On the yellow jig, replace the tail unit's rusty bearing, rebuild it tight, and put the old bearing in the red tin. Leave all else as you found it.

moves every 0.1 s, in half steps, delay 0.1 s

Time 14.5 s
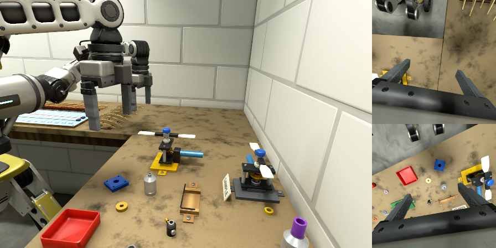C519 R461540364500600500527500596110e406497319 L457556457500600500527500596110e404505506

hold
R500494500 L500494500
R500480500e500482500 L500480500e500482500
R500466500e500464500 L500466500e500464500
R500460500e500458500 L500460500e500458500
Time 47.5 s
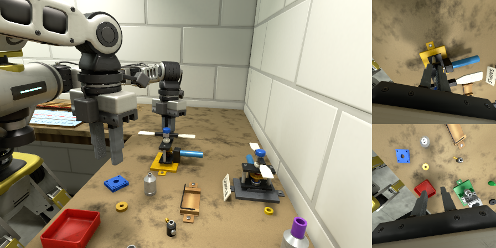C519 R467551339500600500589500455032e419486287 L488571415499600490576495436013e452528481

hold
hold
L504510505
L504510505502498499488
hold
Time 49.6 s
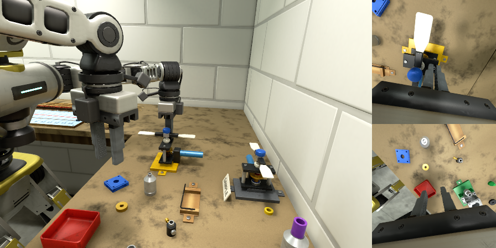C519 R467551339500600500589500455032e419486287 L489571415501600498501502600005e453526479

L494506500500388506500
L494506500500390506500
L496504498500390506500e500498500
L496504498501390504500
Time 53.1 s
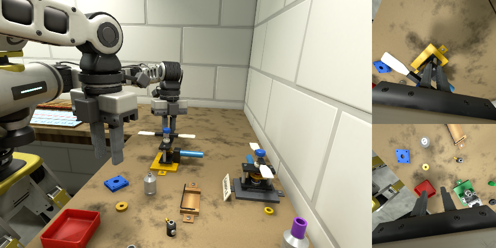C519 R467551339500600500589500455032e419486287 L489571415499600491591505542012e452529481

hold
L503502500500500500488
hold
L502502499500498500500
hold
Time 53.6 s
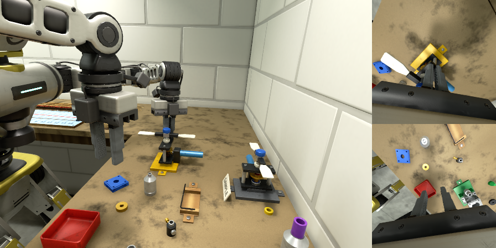C519 R467551339500600500589500455032e419486287 L489571415499600491591505542006e452529481

L502502499500490500500
L502502499503452503500
L502502499505410506500e505494493
L502502499506392508500
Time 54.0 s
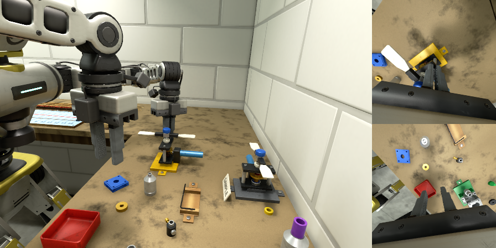C519 R467551339500600500589500455032e419486287 L489571415499600492578505563006e452529481

L503502500507388505500
L503502500507388505500e504492492
L503500500505386503500
L503500500503386503500
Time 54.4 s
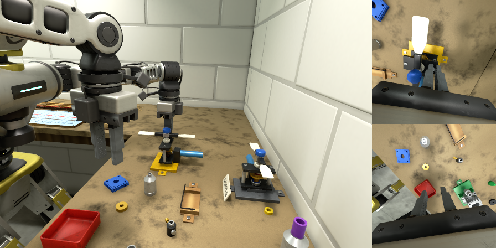C519 R467551339500600500589500455032e419486287 L488571415499600497505503600006e453527479

Re498500501 L503500500501386502500e500494500
L503500500500386503500
L503498500500388503500
L503498500501388504500
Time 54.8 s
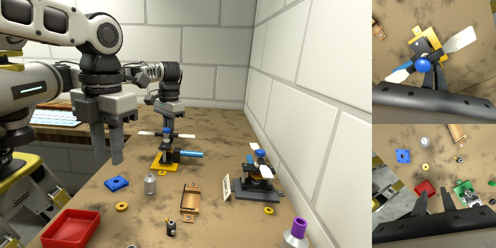C519 R467551339500600500589500455032e419486287 L488571415499600497429502570006e453526479

L503496500503386503500e498490501
L501496502501386502500
L501496502501396502500
L501498502500436500500
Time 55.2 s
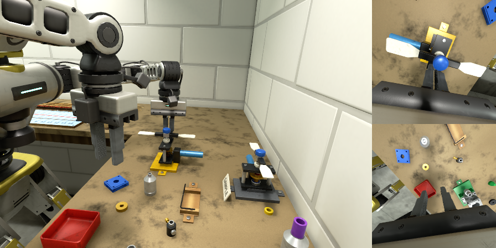C519 R467551339500600500589500455032e419486287 L489571415499600497400499493005e453526479

L501498502500478500500
hold
hold
L500480500500500500500
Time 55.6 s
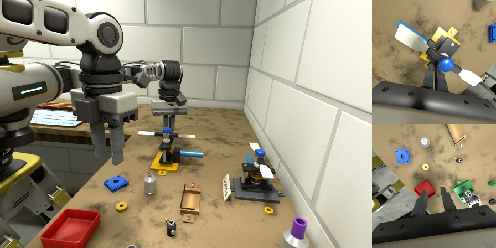C519 R467551339500600500589500455032e419486287 L489571415499600497403499474005e453526479

L500456500
L500432500
L500418503500504500500e498446491
L499430511500518500500e490444503
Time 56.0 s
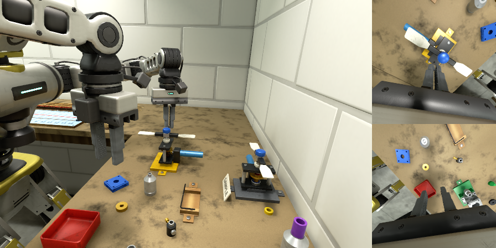C519 R467551339500600500589500455032e419486287 L489559415500600497403499474005e453522478

L497454518502538499500e487454509
L498476520502560499500e488470510
L499488514500574497500e494490508
L500494513500580497500e496502508
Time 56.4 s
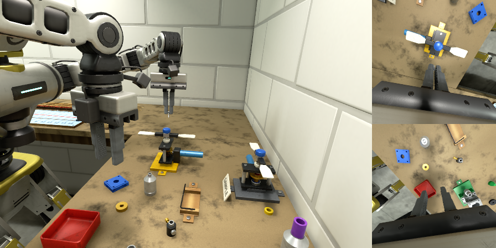C519 R467551339500600500589500455032e419486287 L488550419500600498400500509005e451511479

L499496514502582499500
L497496515502582499500
L499498517502584499500
L500498518502584499500
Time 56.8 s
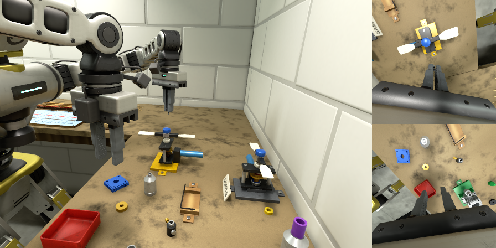C519 R467551339500600500589500455032e419486287 L488549422500600498425501566005e450513481

L498500520502582499500
L497500518502582499500e487488516
L497500518502582499500e488480513
L498498520502582499500e492496512
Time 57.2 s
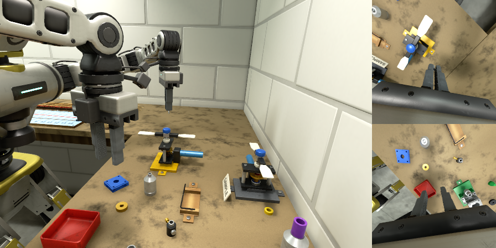C519 R467551339500600500589500455032e419486287 L488549426501600500479500598005e449513484

L498500520502584499500e493506514
L498502520502584499500e493508514
L498500520503582500500e495506510
L499500517503582500500e492502512
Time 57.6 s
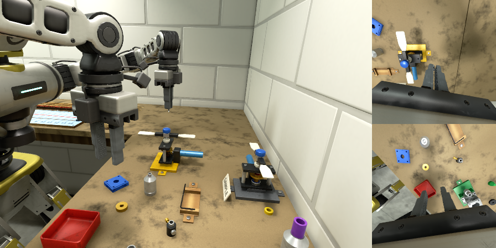C519 R467551339500600500589500455032e419486287 L487549431501600500541499591005e447513487

L499500517503582500500e488488513
L499502517503582500500e489490512
L499504517503582500500
L500504516501584502500
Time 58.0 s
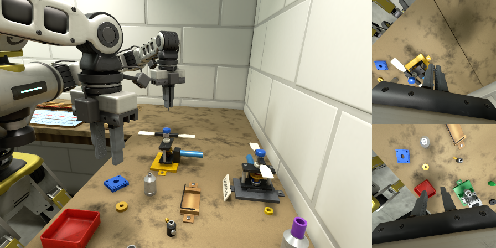C519 R467551339500600500589500455032e419486287 L487549434502600501587498549005e445512490

L499504514501584502500
L498508513503582500500
L499510514503580500500e492506512
L500520518503566500500
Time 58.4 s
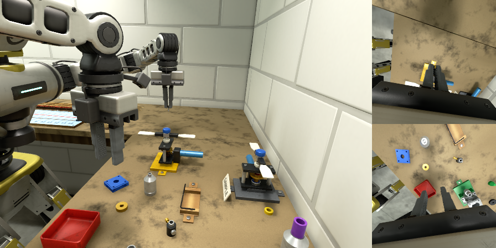C519 R467551339500600500589500455032e419486287 L486551438502600502599498488005e444515492

L498536520500550500500
L499566514500528500500
L501592507
L500604503
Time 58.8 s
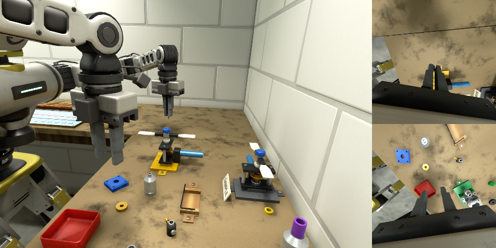C519 R467551339500600500589500455032e419486287 L486562441502600502591499458005e442519496

L498600501
L500584500
L500566500
L500544500
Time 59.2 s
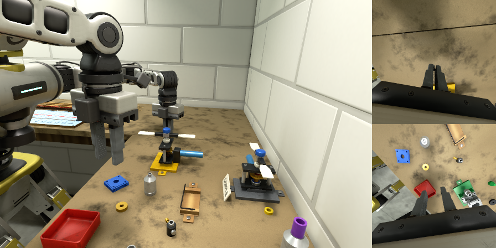C519 R467551339500600500589500455032e419486287 L486582441502600502591499458005e441529497

L500526500500500500512
L500512500
L500504500
hold
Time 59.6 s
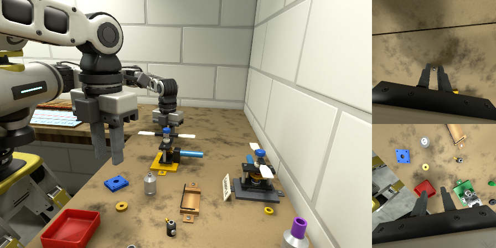C519 R467551339500600500589500455032e419486287 L486588441502600502591499458017e441531497

hold
hold
hold
hold
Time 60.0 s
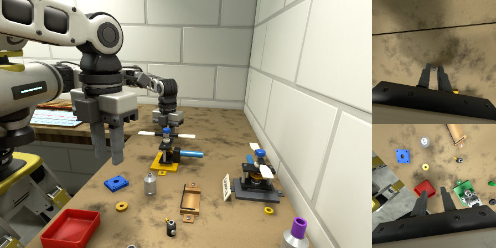C519 R467551339500600500589500455032e419486287 L486588441502600502591499458017e441531497

hold
hold
L499472498
L499442498
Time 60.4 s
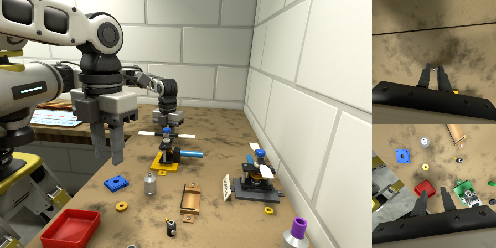C519 R467551339500600500589500455032e419486287 L486587441502600502591499458017e441531497

L499418498
L500404500
L500398494
L501404489500504500500e510456484
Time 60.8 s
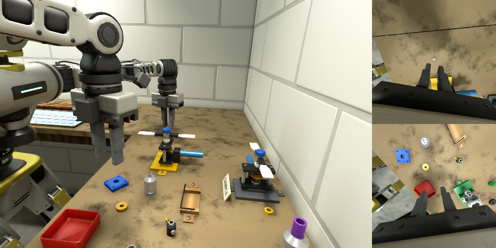C519 R467551339500600500589500455032e419486287 L486568441503600502591498458017e441525497

L501430476501526502500
L500458466503550503500
L501482455504568502500e521476466
L500496448504578502497e520474465
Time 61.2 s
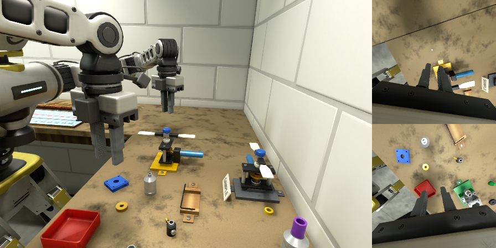C519 R467551339500600500589500455032e419486287 L486554435502600503577500436017e445518492

L500502445505582503500e525486458
L500504442504582505500e528496453
L502504441504582505500e527500451
L502504441504582505500e522494452
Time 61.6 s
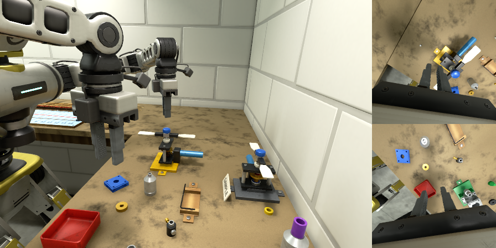C519 R467551339500600500589500455032e419486287 L486555422501600505524505403014e450515482

L499506440504582505500e520490452
L499504440502582506500e520496449
L500504442502582506500e520502443
L500506442504582507500e516502445
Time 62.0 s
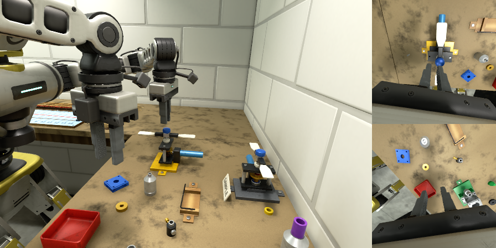C519 R467551339500600500589500455032e419486287 L487555409501600507462507408014e455513471

L500504445504578507500
L500502450502570506500
L501502470501542502500
L501502492500514500500
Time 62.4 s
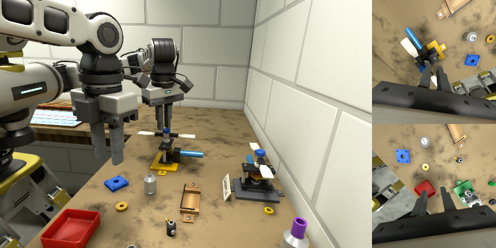C519 R467551339500600500589500455032e419486287 L487556398501600510419506441014e459514459

hold
hold
L500522503500504500500
L501544507500508500500
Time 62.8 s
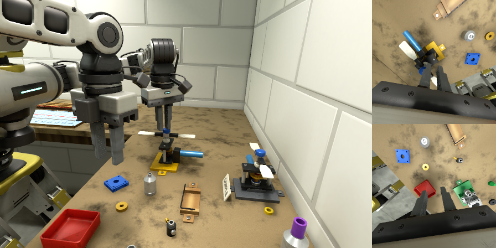C519 R467551339500600500589500455032e419486287 L487557397501600509418506444014e459514458

L501556510
L500558506
L500546503e501518507
L500530503e500506506
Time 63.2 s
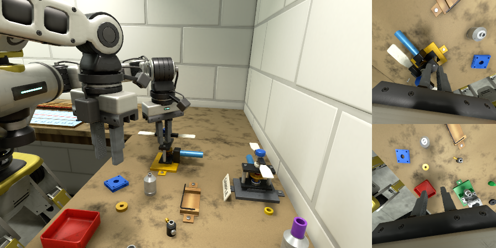C519 R467551339500600500589500455032e419486287 L487569399501600509416506446014e459520460

L500514503
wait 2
L500504500
L500506500501500502485
hold
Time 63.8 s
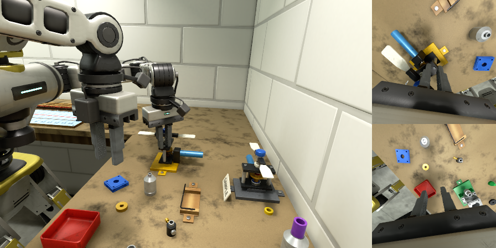C519 R467551339500600500589500455032e419486287 L487571399501600509416506446014e459521461

hold
hold
L500506500500492500500
L500506500499452496500
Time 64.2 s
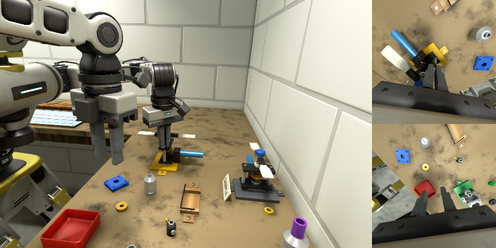C519 R467551339500600500589500455032e419486287 L487571399501600509416506446005e459521461

L500506500499406490500
L500506500499386490500
L500506500499384490500e500498500
L501506502498382488500
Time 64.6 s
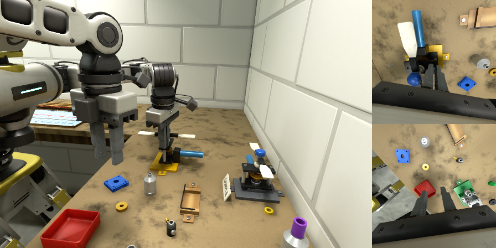C519 R467551339500600500589500455032e419486287 L487571399501600509470509405005e459522461

L501506502500382487500
L501504502501382489500e498496501
L501504502499382490500
L500504503499382490500
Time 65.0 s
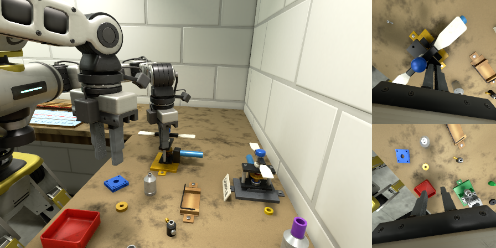C519 R467551339500600500589500455032e419486287 L487571399502600509556507417005e459521461

L500504503499382490500e500498500
L500504503499382490500
L500504503499382490500e500494497
L500504503499382490500
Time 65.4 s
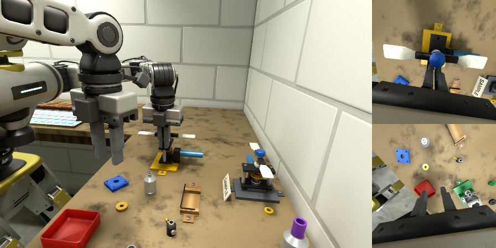C519 R467551339500600500589500455032e419486287 L487571399502600509600499491005e459520461

L500504503501382489500
L498504504501382489500e500494497
L498504504499382490500
L497504503499382490500
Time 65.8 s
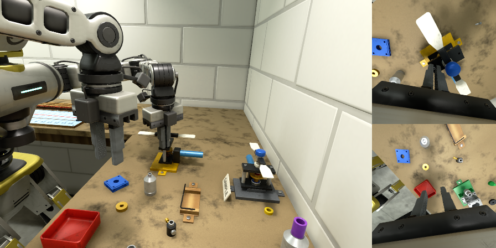C519 R467551339500600500589500455032e419486287 L487571399502600509569492572005e459519461

L497504503499382490500e500494497
L497504503499382490500
L497504503499382490500
L497504503499382490500e498494501
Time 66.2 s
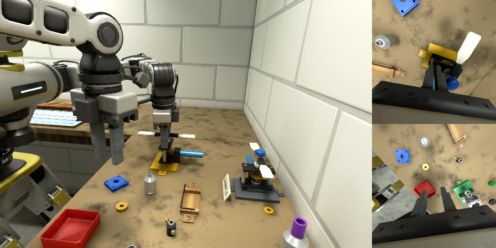C519 R467551339500600500589500455032e419486287 L487571399502600509486491599005e459518461

L498504501499382490500
L498504501499382490500
L498504501499382490500e499492498
L498504501499382490500
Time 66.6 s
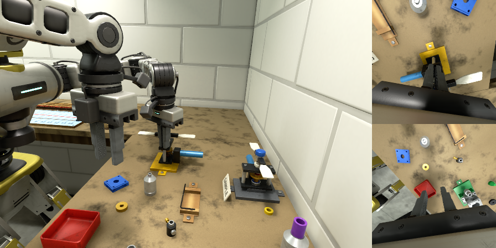C519 R467551339500600500589500455032e419486287 L487571399501600509414496551005e459517461

L498504501499398490510
L498504501499482498507
L500504500501570507500e502504499
L500504500502610512500
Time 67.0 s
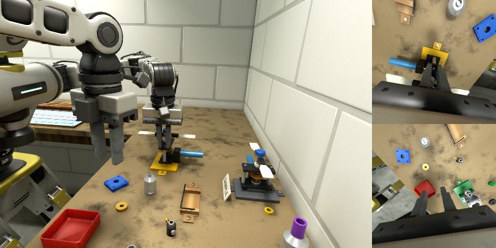C519 R467551339500600500589500455032e419486287 L487571399501600509401500516012e458516461

L500504500502618512500
L498504501502618512500e502506499
L497504500502618512500
L497504500502618512500
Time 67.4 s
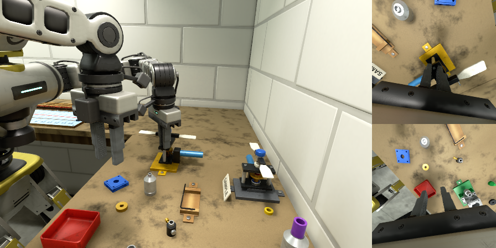C519 R467551339500600500589500455032e419486287 L487571399501600509450493587012e459517461

L497504500502618512500e500502500
L497504500503618513500
L497504500503618513500
L497504500502616512500
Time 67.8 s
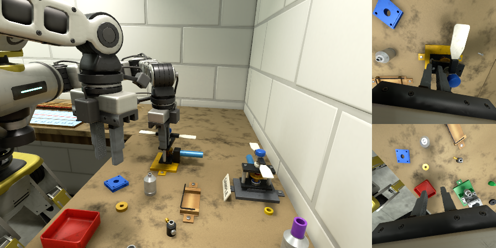C519 R467551339500600500589500455032e419486287 L487571399502600510537490592012e459518461

L498504501502616512500e500504503
L498504501503618513500
L498504501503618513500
L498504501502618512500
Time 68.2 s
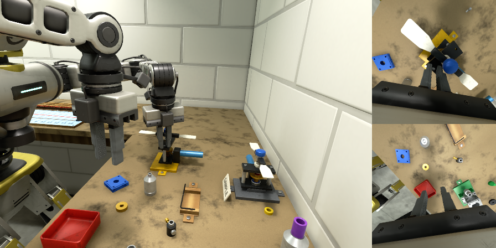C519 R467551339500600500589500455032e419486287 L487571399502600509596496528012e459519461

L498504501502618512500e500500500
L497504500502616512500
L497504500503616513500
L498504501503618513500
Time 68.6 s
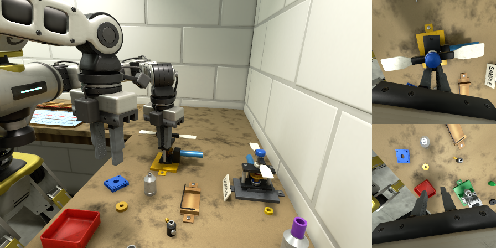C519 R467551339500600500589500455032e419486287 L487571399502600509582504443013e459520461

L499504498502618512500e500502500
L497504500502618512500
L497504500502618512500
L497504500500618513500e500504503
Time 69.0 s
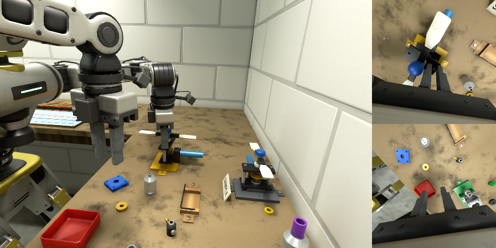C519 R467551339500600500589500455032e419486287 L487571399502600509506509401012e459521461

L497504500502618512500
L498504501502618512500
L500504500502608512500
L498504501502568509500
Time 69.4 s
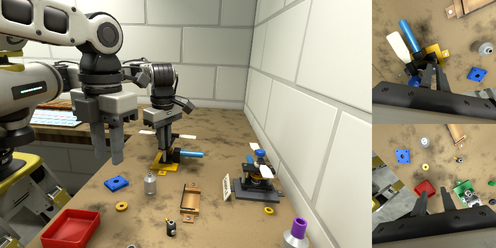C519 R467551339500600500589500455032e419486287 L487571399502600509426507433012e459522461

hold
hold
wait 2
L498506501500500500488
hold
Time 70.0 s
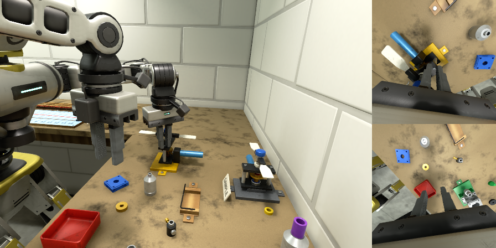C519 R467551339500600500589500455032e419486287 L487571399501600509414506449012e459522461

hold
hold
L500506500500490500500e500492497
L500506500500448497500
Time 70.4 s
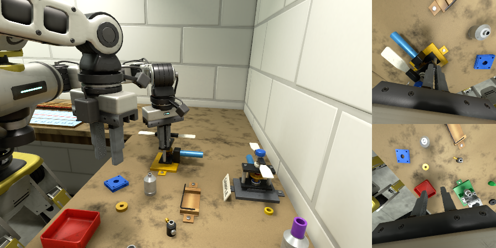C519 R467551339500600500589500455032e419486287 L487571399502600509414506450006e459523461

L500506500499404493500
L500506500499386490500
L500506500500382487500e500498500
L500506500501380489500
